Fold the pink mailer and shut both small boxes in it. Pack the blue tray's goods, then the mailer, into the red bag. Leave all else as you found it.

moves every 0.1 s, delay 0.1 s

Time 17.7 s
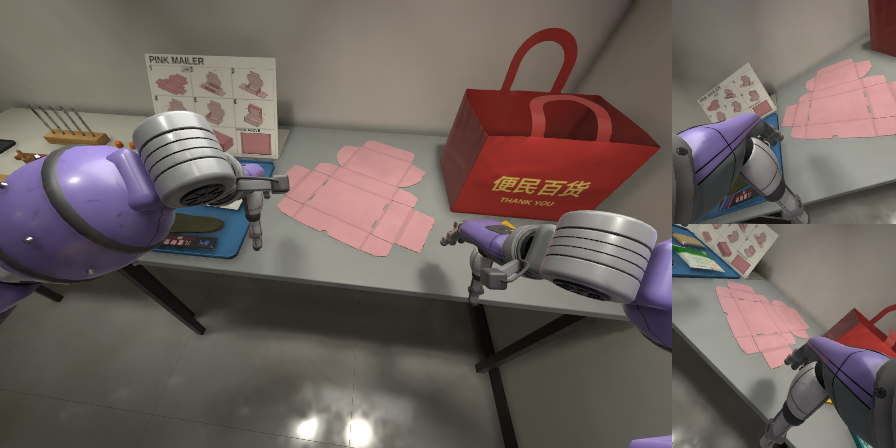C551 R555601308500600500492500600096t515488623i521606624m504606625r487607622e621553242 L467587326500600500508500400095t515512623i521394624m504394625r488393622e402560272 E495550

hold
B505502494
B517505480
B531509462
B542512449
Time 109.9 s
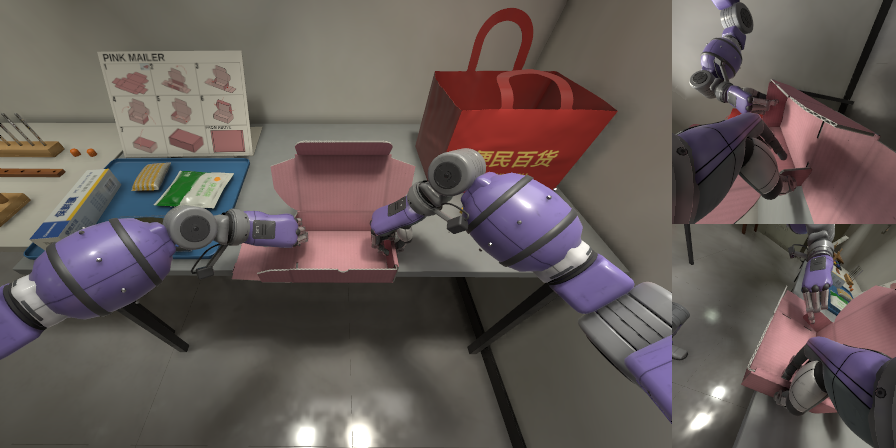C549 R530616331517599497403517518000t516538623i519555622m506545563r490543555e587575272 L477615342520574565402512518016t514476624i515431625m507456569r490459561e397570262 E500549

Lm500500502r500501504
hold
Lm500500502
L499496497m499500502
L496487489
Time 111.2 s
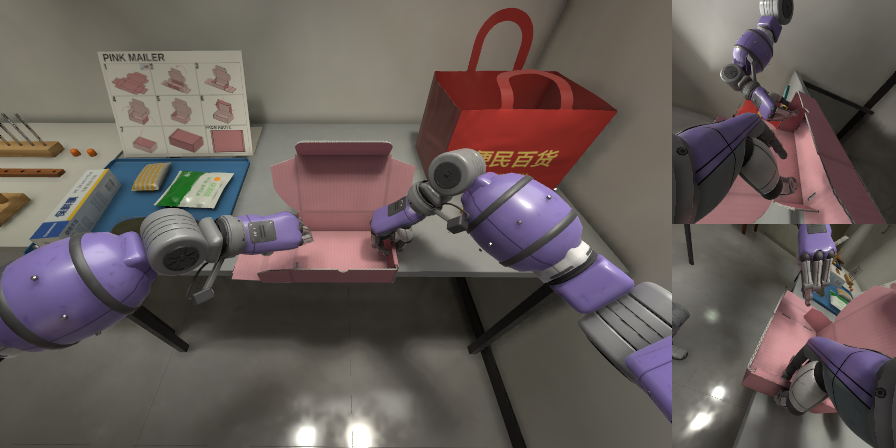C549 R530616331517599497403517518000t516538623i519555622m506545563r490543555e587575272 L481604328515582555404525488017t515476624i516431626m506457574r490460566e392570255 E500549

L510495491491485492500
L509496493491485492500
L508498494490486493500
L507499495490486493500
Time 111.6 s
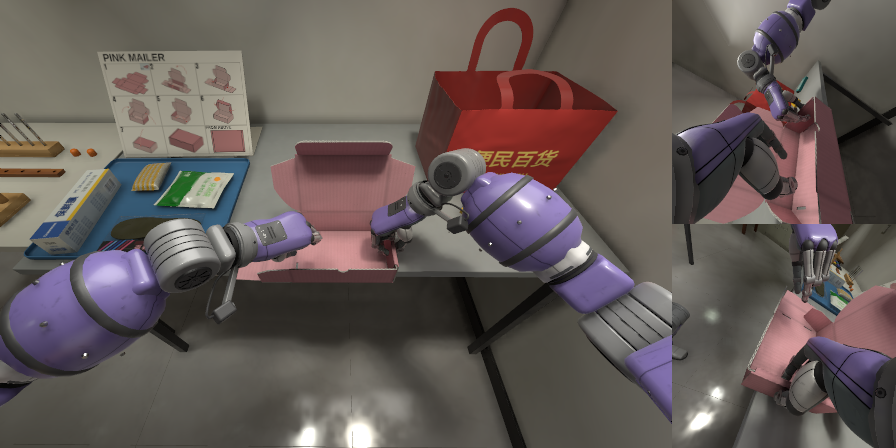C549 R530616331517599497403517518000t516538623i519555622m506545563r490543555e587575272 L485602324513587547413533463017t515476624i516431626m506457574r490460566e397578251 E500549

L506500497491485493500
L506500498491485493500
L506501498491486493500
L505502498491486493500
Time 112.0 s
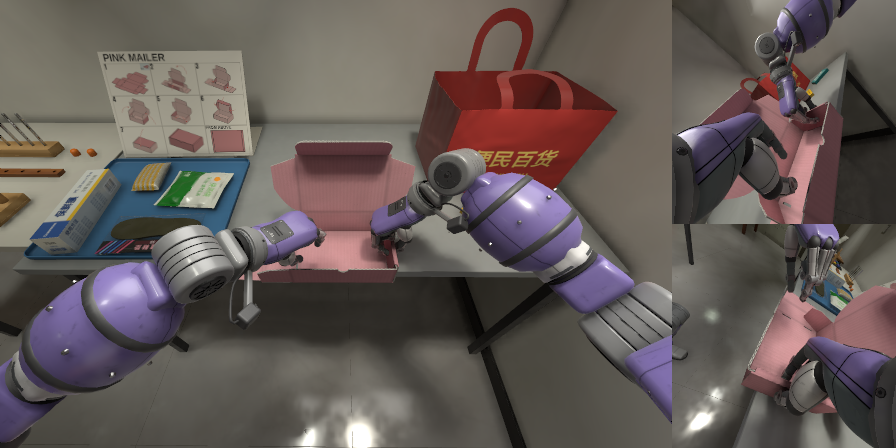C549 R530616331517599497403517518000t516538623i519555622m506545563r490543555e587575272 L487601321513592537427534441017t515476624i516431626m506457574r490460566e404586249 E500549

L505501498491485493500
L505502498491486493500
L504502499491486493500
L505502499491486493500
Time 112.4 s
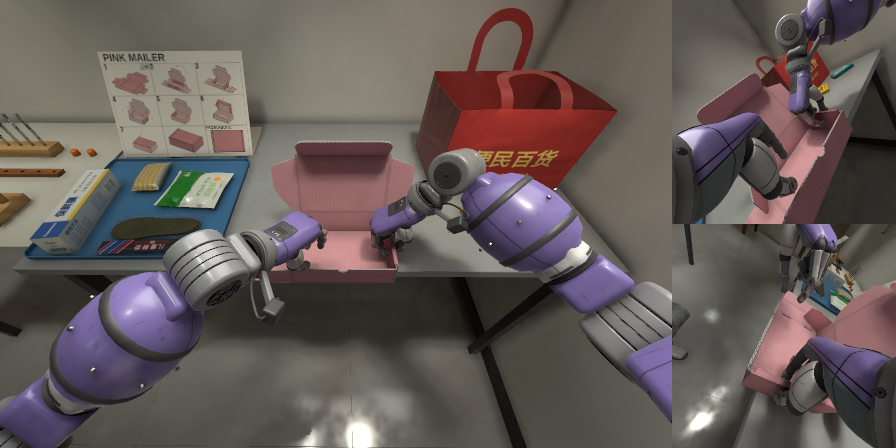C549 R530616331517599497403517518000t516538623i519555622m506545563r490543555e587575272 L490602319517595527446532422017t515476624i516431626m506457574r490460566e412592247 E500549

L505501499491486493500
L504502499491485493500
L504502499491485493500
L504502499491486494500
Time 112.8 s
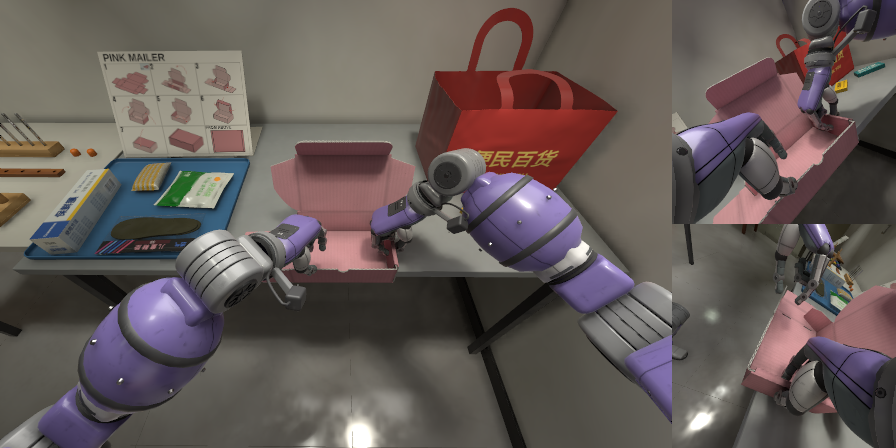C549 R530616331517599497403517518000t516538623i519555622m506545563r490543555e587575272 L492603318523596518468525409017t515476624i516431626m506457574r490460566e420598246 E500549

L503502499493489495500
L502501500
hold
hold
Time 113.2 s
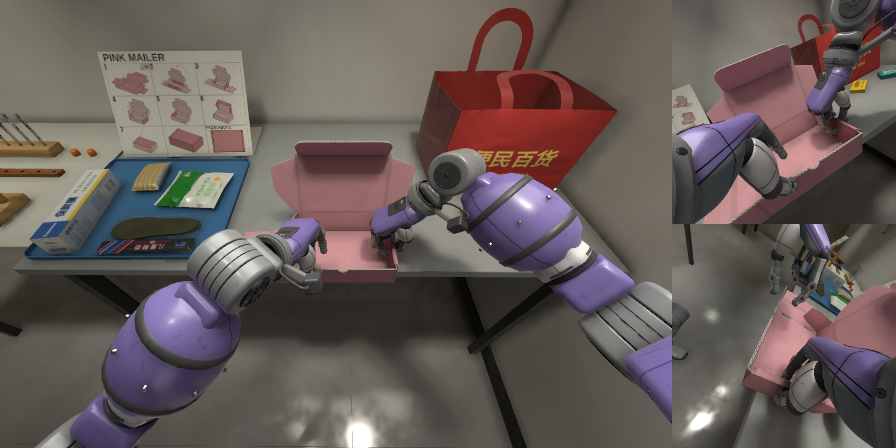C549 R530616331517599497403517518000t516538623i519555622m506545563r490543555e587575272 L493603317528595512484517403017t515476624i516431626m506457574r490460566e427600245 E500549

hold
L500512500
L500523500
L500527500
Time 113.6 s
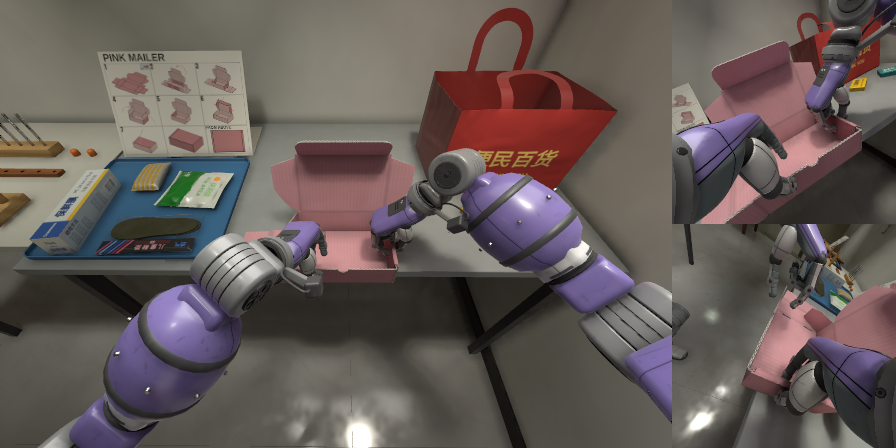C549 R530616331517599497403517518000t516538623i519555622m506545563r490543555e587575272 L493606317527595512484517403017t515476624i516431626m506457574r490460566e427601244 E500549

L500526500
L500517501
hold
L500501501
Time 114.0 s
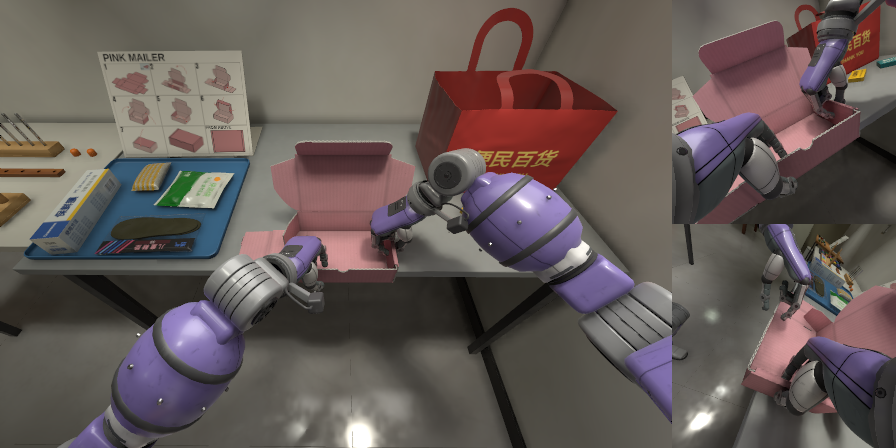C549 R530616331517599497403517518000t516538623i519555622m506545563r490543555e587575272 L493615317527595512484517403017t515476624i516431626m506457574r490460566e426602239 E500549

hold
Lt500498501i499503500
Lt500496501i499505500
Lt501495500i500506500
Lt500494500i500506500
Lt500494500i501506500
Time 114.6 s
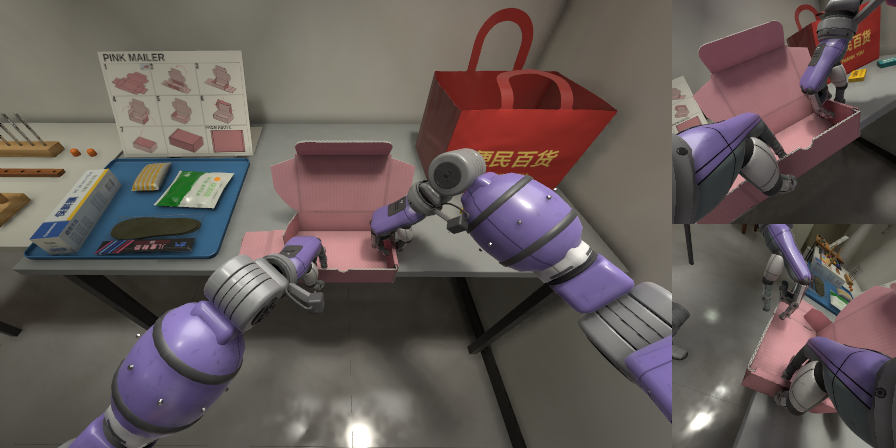C549 R530616331517599497403517518000t516538623i519555622m506545563r490543555e587575272 L493615317527595512484517403011t515473625i515435626m506457574r490460566e426602238 E500549

Li501506500
Lt500494500i501506500
Lt500494500i500506500
Lt500494500i500506500
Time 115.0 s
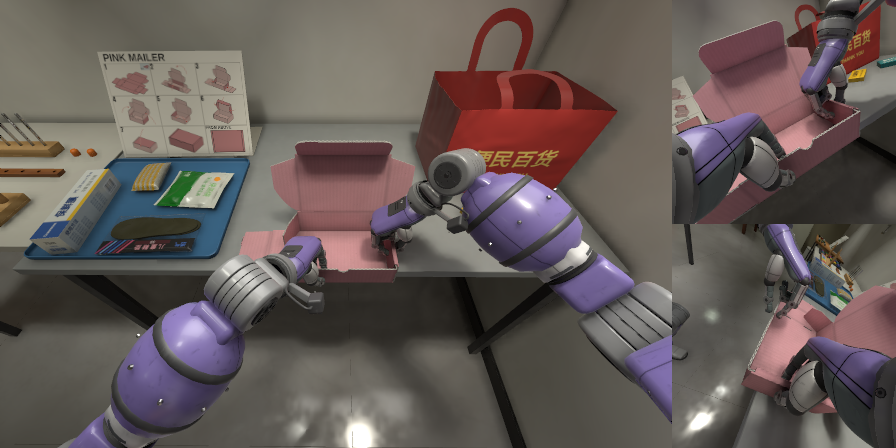C549 R530616331517599497403517518000t516538623i519555622m506545563r490543555e587575272 L493615317527595512484517403001t515466625i516442626m506457574r490460566e426602238 E500549

Lt500494499i501506499
Lt500498499i501504499
Lt501486494i503516493m500500498r500500499
Lt503473488i505528486m500500497r500500497
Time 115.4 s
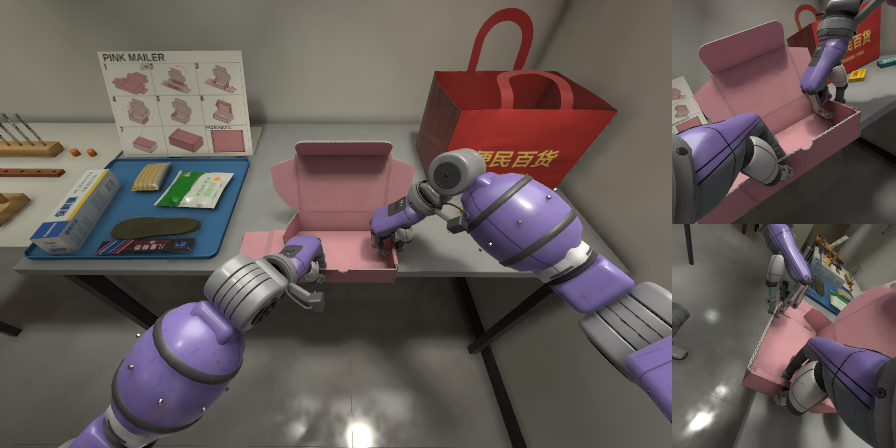C549 R530616331517599497403517518000t516538623i519555622m506545563r490543555e587575272 L493615317527595512484517403000t515460624i517447626m506457574r490460566e426602238 E500549

Lt504466481i507535478m500500497
Li507534479m500500497r500500497
L500500502t504467482m500500497r500500497
L500500504m500500497
Lm500500497r500500497
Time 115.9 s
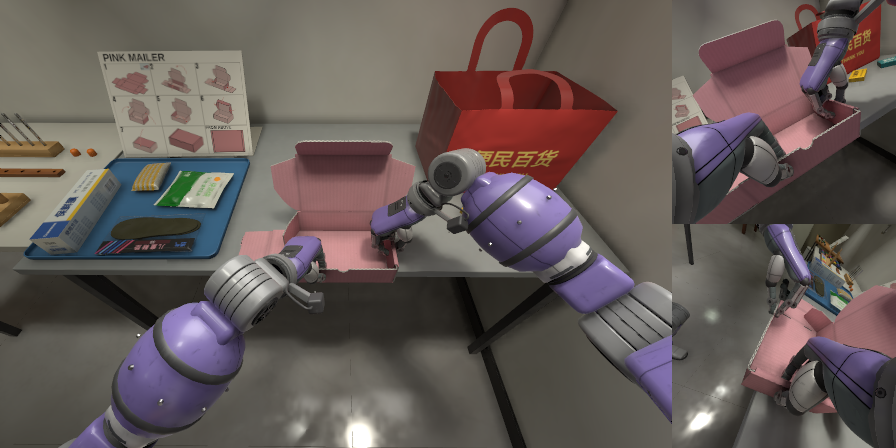C549 R530616331517599497403517518000t516538623i519555622m506545563r490543555e587575272 L493615317527595512484517403000t516459624i517448625m506456570r490460562e426602238 E500549

hold
Lm500500497r500499497
hold
R500510500t503523490i501485493 Lm500500497r500499498
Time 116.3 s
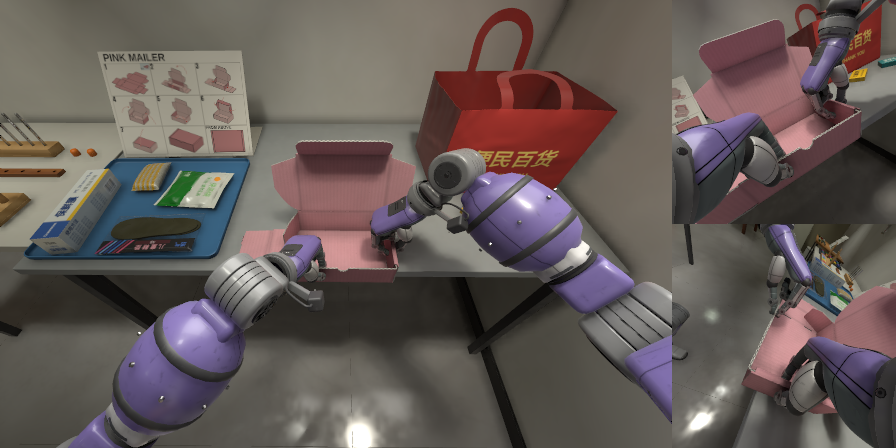C549 R530616331517599497403517518000t516538623i519555622m506545563r490543555e587575272 L493615317527595512484517403000t516459624i517448625m506456566r490459558e426602239 E500549

R500511501500499504500t501508497i500495498
R500513502501499507500t500499500i499500500 Lm500499498r500499499
R500513502501499507500i499502501
R501513502500499505500
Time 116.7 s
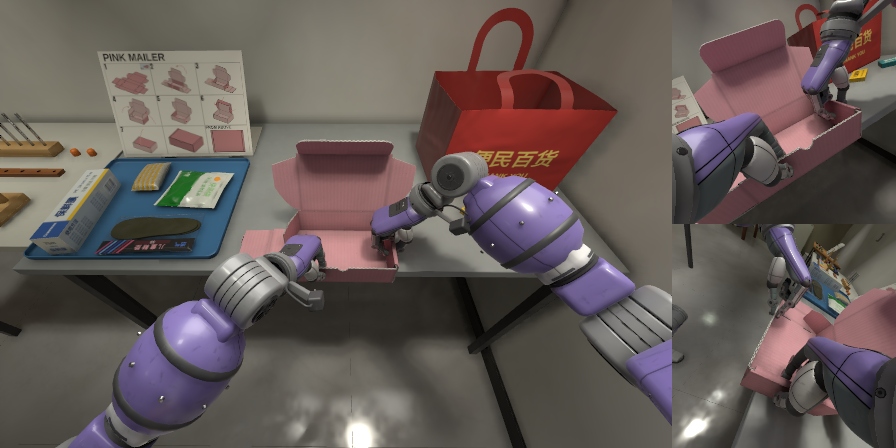C549 R530617332512599499402512517001t516535624i519555621m506546560r490543555e588576271 L493614317527595513484517403000t516459624i517448625m506456563r490458556e426602239 E500549

R502514501499500503500i500501500m500500502
R502516501t500506499i500499500m500500504
Rt501508498i500497499
Rt501510497i500496499m499501506
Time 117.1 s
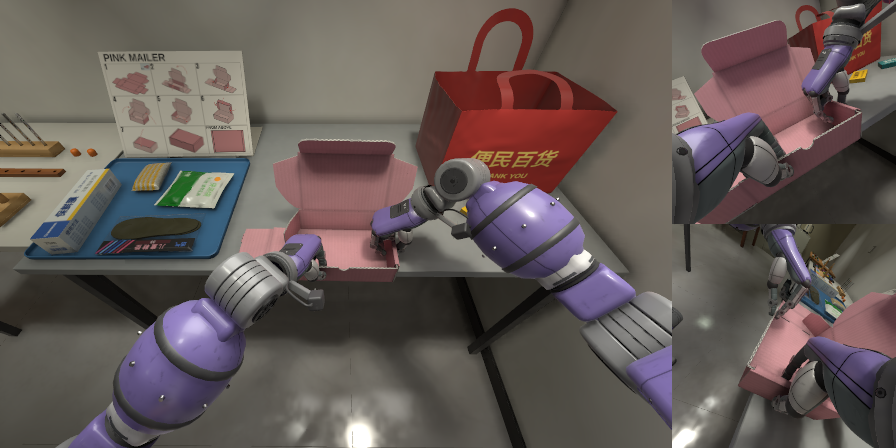C549 R529619333508600501402507516005t515530624i519556622m507545558r490543555e588577270 L493614318527595513484518403000t516459624i517448625m506455563r490458556e426602239 E500549

Rt501511497m499501507
Rt501512497i500498500 L500502501499500500500
Rt501513496m499501508
Rt501514496m499501509
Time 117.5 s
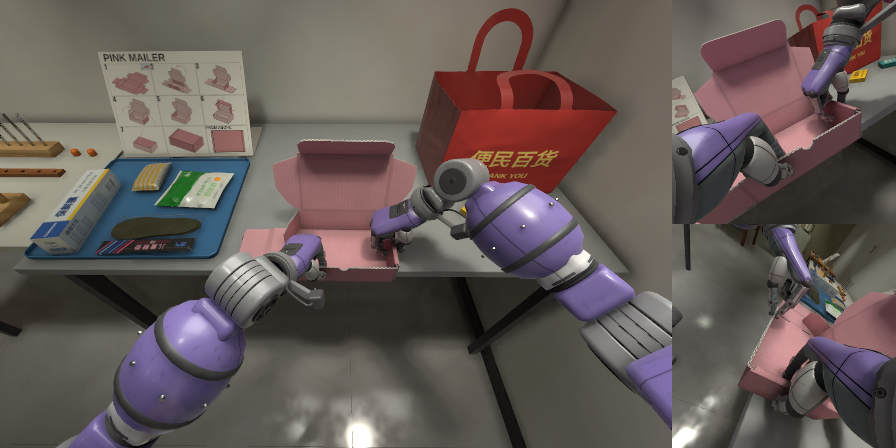C549 R529619333508600501402508516003t515531624i519552621m507545558r490543555e588577270 L493614318528595512484517403000t516459624i517447625m506455563r490458556e426602239 E500549

Rt501515495
R504516500t502516495m499502510 L500501502
R504518501t502517495i500499500 L500501504
Rt502518494m499502510
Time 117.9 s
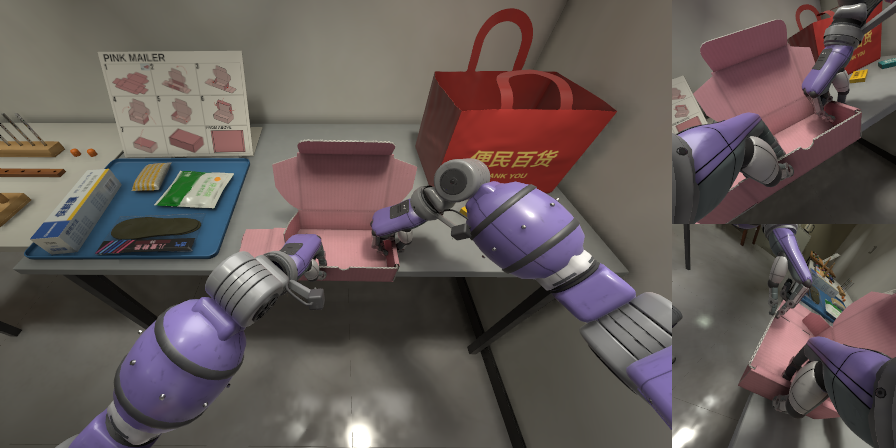C549 R529619333508600502402508516002t515532624i519552622m506545559r490543555e588577270 L493614318528595512484517403000t516459624i517448625m506455563r490458556e426602240 E500549

Rt502519493i500498499m499502511 L500502503
Rt502519493m500501510
Rt503520493m500501511
hold
Rt502520493m499501512
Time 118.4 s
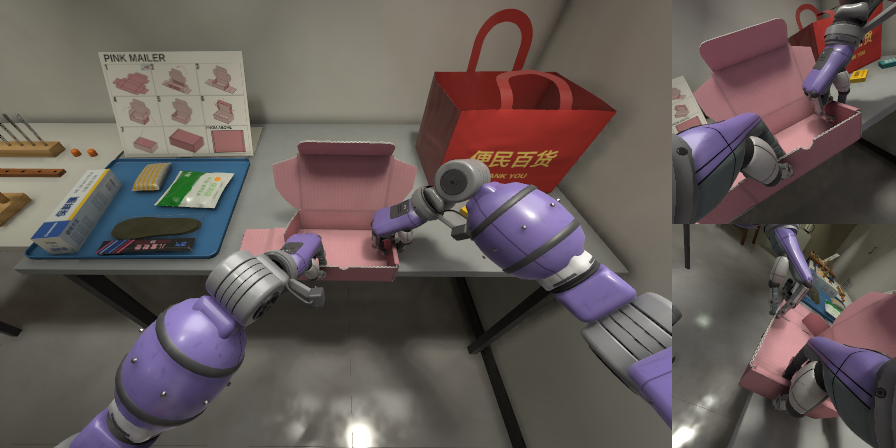C549 R530619333508600502402508516001t515533624i519552622m507545560r490543555e588577270 L493614318527595512484517403000t516459624i517448625m506455563r490458556e426602240 E500549

R503517501i499499500
R503514501t502513495i499506501m499503514r500499502
R503509501t502508496i498512502m499503521r500499505
R502504501t502506497i497515503m499503520r500499505
R501497500497501502500t501503498i497510502m499504523r500499505
R501482500498501504500t500501499m499506519r500499505
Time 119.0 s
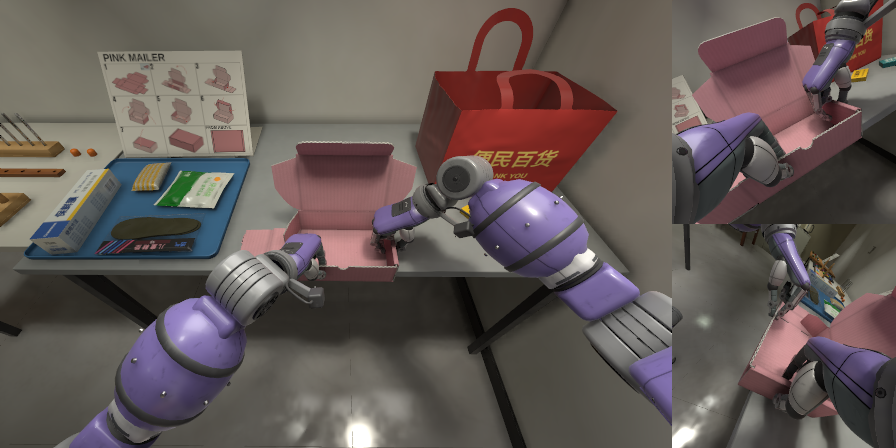C549 R530617333508600501402508516006t516534623i517564624m506545567r490542560e588576270 L493615318527595512484517403000t516459624i517448625m506455563r490458556e426602240 E500549

R499467501498501506500t500498500m499506517r500499504
R489461503499501506500t500497501m500498499r500499503
R477469505500502504500t500496501m501493493
R465481508500502502500t499493502m501494489 L500500497
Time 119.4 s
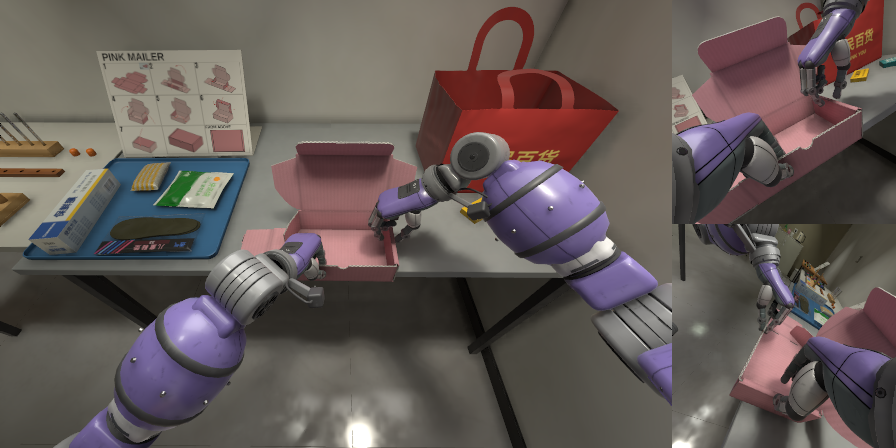C549 R528605333502600500402502518011t516533622i516568625m505550587r490540565e589573271 L493614318527595512484517403000t516459624i517448625m506455563r490458556e426601239 E500549

R460490509500502501500t499493502m501497492 L500500495
R473496506m500499495 L499501494
R492499502i500501500 L499501494
Rt500499500
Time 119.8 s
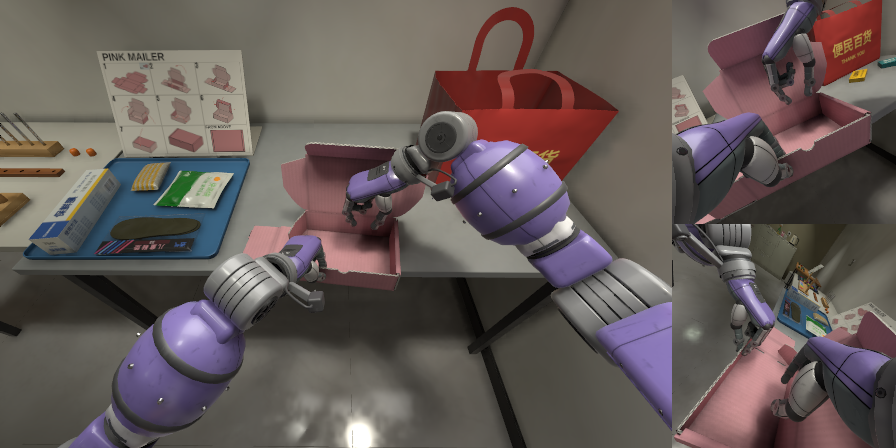C549 R514599336500600500402500520016t515525625i515568625m506544576r490540566e581573278 L493614316527595512484517403000t515459624i517448625m506455563r490458556e426602238 E500549

Rm500500499 L501500498
hold
hold
hold
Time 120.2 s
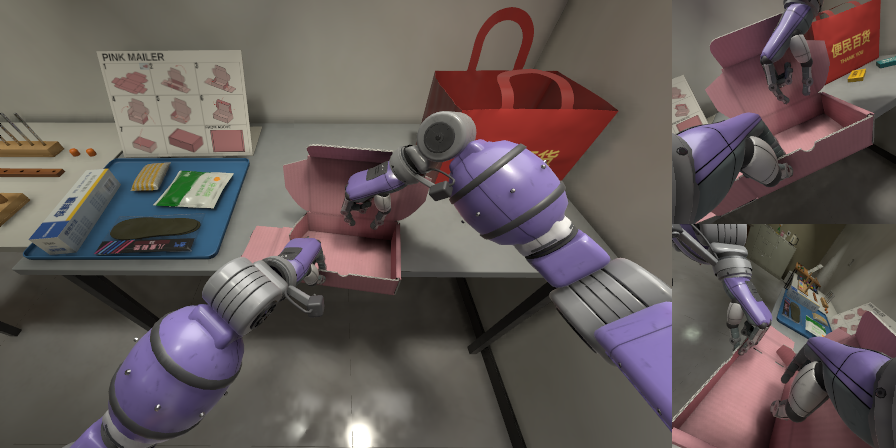C549 R514599336499600500402499520017t515524625i515569625m506544574r490540566e580573278 L493614315527595512484517403000t515459624i517448625m506455563r490458556e426602237 E500549

hold
hold
R500500499 L500500499
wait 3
Rt500499500i500502501m500500501
Rt500491501i500511502m500501511r500499505
Rt500479502i500523502m499509532r499502526
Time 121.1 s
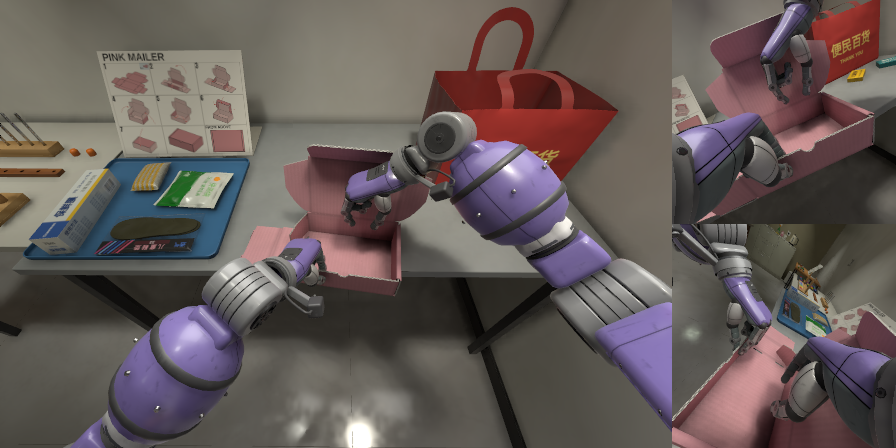C549 R514599336499600500402499520017t515524625i515570625m506544574r490540566e580573278 L493614315527595512484517403000t515459624i517448625m506455563r490458556e426602237 E500549

Rt500470499i504528499m497538546r498529551
Rt501473497i504523497m498559536r498557548
Ri504514497m499550516r499557526
Ri503506498m500527501r500532505
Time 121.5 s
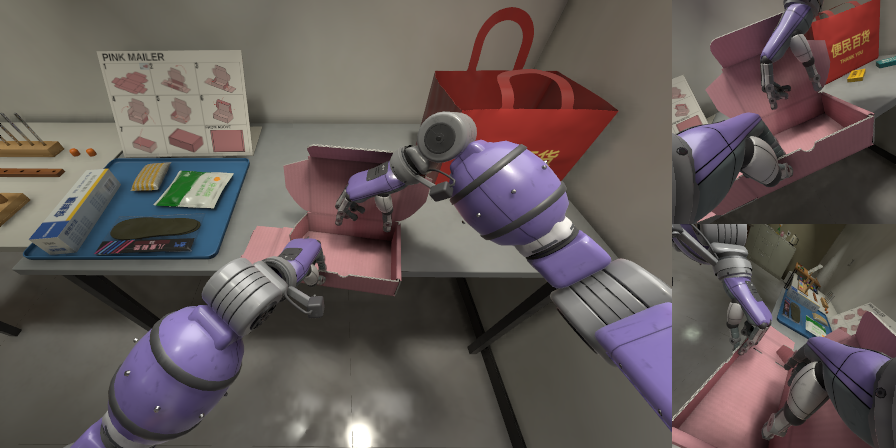C549 R514599336499600500402499520080t515495625i518600626m504579624r488567618e580573278 L493614315527595512484517403000t515459624i517448625m506455563r490458556e426602237 E500549

Rr500516498
Rm500503500r500509498
R499502501t500505501i500491501m500493500r500498498 L499500500500497500500
R497505501500499500500t500511501i500485501m500487500r500490499 L497500501500493500500
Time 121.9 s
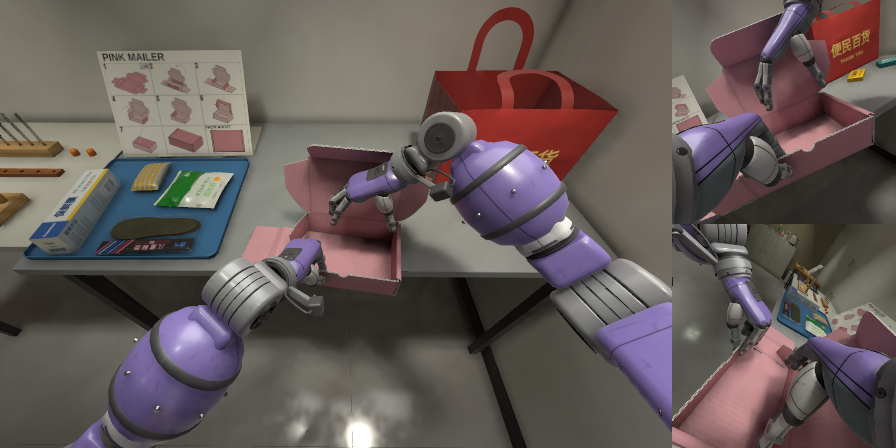C549 R514599336499600500402499520096t515488623i521606624m504606625r488604622e580573278 L493614315527595512484517403000t515459624i517448625m506455563r490458556e426602237 E500549

R496507502500498500500t499514501i500486501m500488500r500489500 L497500501500490500500
R496507502500498500500t499508500i500494500m500495500 L497500501500489500500
R497505502500498500500t500505500i500498500m500495500r500495500 L497500500500492500500
Rt500503500i500497500m500498500 L498500500500496501500t506468483i507535479r500499500
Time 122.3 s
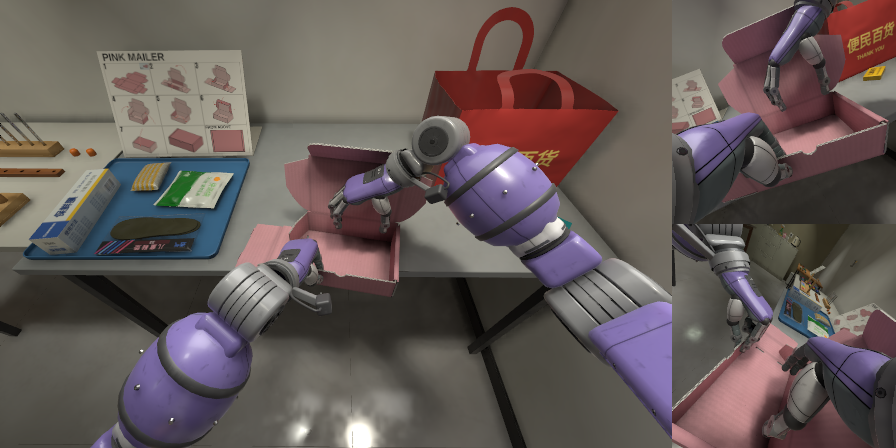C549 R513602337499600500402499518075t515501624i521590625m504593625r488593622e579573279 L492614315526595515497517401000t514458623i517448625m506455563r490458556e430604235 E500549

Rt500509500i500495500m500497500
R500500500t500502500i500499500m500499500
Rt500499500i500502500m500499500
hold
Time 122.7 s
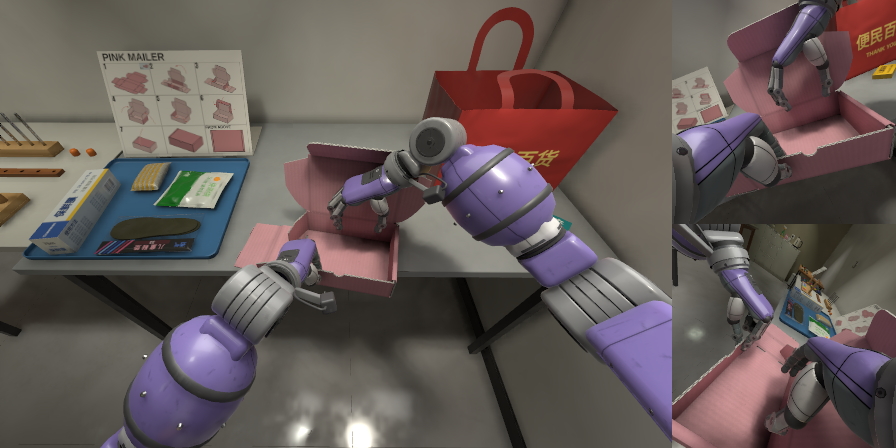C549 R512602337499600500401499517067t515507624i521587625m504590625r488590621e578573279 L491614315525596516501516401000t514458623i517448626m506455563r490457556e431604234 E500549

Lt507468483
R502505497500504500500
R507513493500512500500
R510523491500515500500
R508534492500512500500
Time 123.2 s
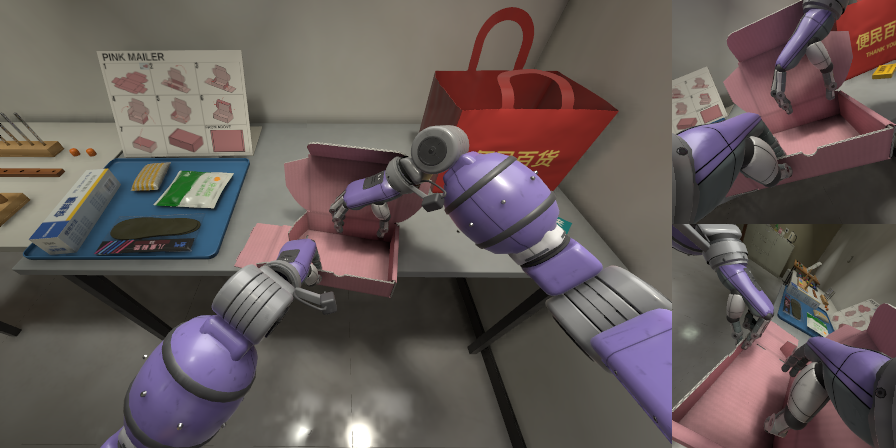C549 R514605336500600500403500526070t515505624i521589625m504590625r488590621e581576276 L491614315525596516501516401000t514458623i517448626m506455563r490457556e431604234 E500549

R504537495500507500500
R502530498500503500500 Lt508468483
R500522500500500500500
R498516502500498500500
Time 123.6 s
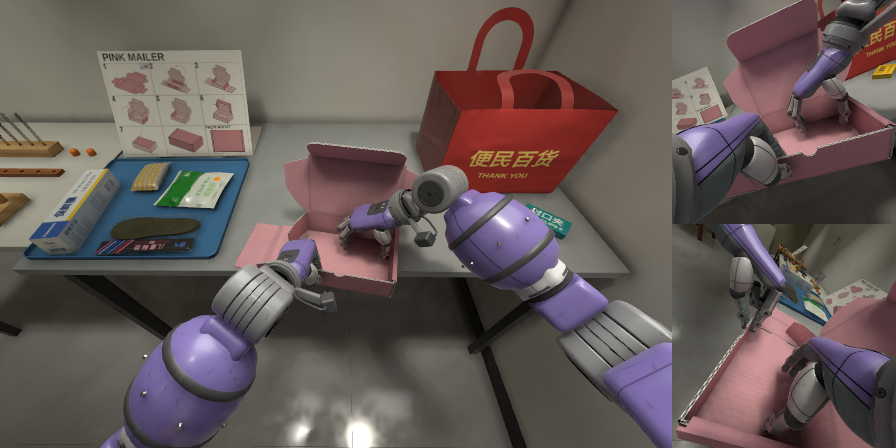C549 R516619333500600500407500537070t515505624i521589625m504590625r488590621e583582268 L491614315525596516501516401000t514459623i517448626m506455563r490457556e431604234 E500549

R497510504500495500500
R494506507500491500500
R492506509500488500500m500502501
R491506510500487500500t496504500m500503501
